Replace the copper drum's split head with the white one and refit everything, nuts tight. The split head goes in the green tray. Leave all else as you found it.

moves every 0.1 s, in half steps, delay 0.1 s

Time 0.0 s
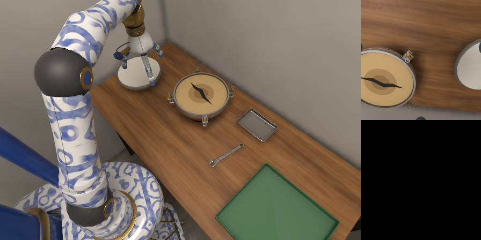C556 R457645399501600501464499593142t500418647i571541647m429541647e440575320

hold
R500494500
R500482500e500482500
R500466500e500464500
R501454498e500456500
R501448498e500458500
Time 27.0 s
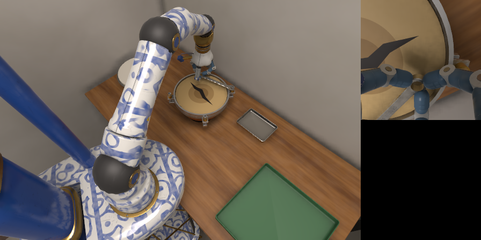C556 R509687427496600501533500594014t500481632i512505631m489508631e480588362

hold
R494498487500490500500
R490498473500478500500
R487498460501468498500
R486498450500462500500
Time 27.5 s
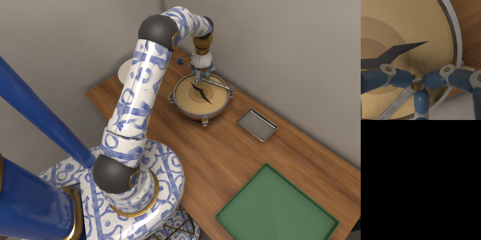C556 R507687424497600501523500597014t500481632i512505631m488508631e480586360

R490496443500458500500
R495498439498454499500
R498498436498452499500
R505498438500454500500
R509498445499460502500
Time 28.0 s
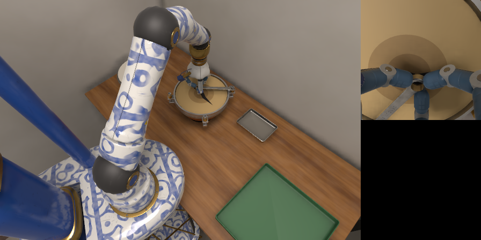C556 R504687406497600500477499597014t500481632i512505631m489508631e482574349

R510498455497466501500
R511498467498472499500
R510498476500480500500
R507498488500490500500
hold
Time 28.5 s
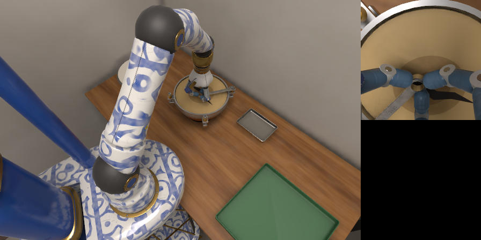C556 R506687397497600499456500590014t500481632i512505631m489508631e484571344

hold
R489498498500504500500
R475498495500508500500
R468490488
R468480483
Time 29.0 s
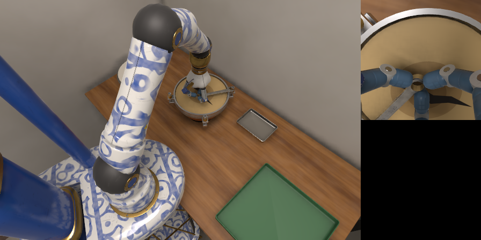C556 R502686396497600499458500591014t500481632i512505631m489508631e481569342

R472466493500496500500
R472454509500490500500
R457456526500486500500
R438462538498484499500
R423472547498482499500
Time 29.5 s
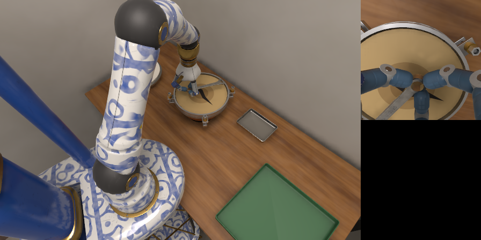C556 R490676400497600498450500586014t500481632i512505631m489508631e475565340

R415484549500482500500
R414496551502482501500e467512532
R420508548500482500500
R439526536500486500500
R465542519502492501500
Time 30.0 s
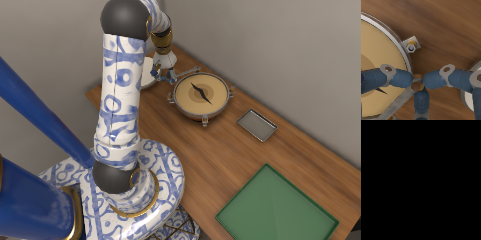C556 R470675412498600497437501578014t500481632i512505631m489508631e468567347

R486544508502496501500
R496538500
R500520500
Rt501518484m505484490
hold
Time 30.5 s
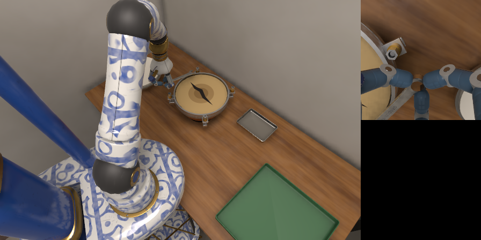C556 R468684414497600497435500576014t500481632i512505631m488508631e468572353

hold
R504506505
R510512511503498499500
R515512514
R515508514500498500500
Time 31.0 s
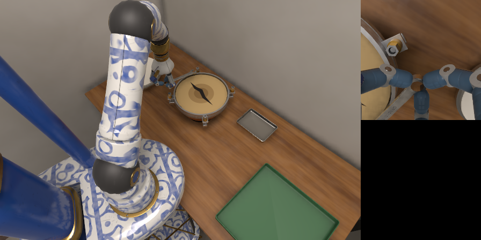C556 R469686416498600498434500575014t500481632i512505631m488508631e468573354

R514502515
R513500517
R513500517
R512500514
R508500507
